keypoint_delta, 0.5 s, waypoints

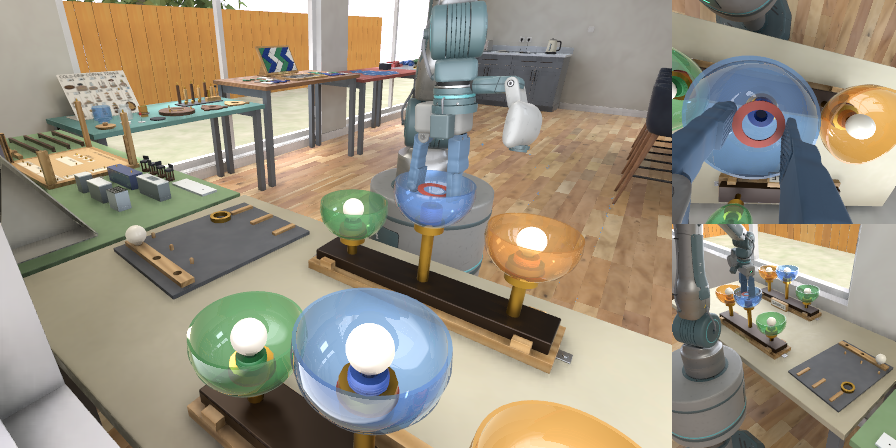R 197 249 631, 8 99 -7, 72 -10 -68, 58. Base. Camera 484, 0 44 90, 100 -1 0

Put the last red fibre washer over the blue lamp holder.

R500518500504500496497501502 B500500500
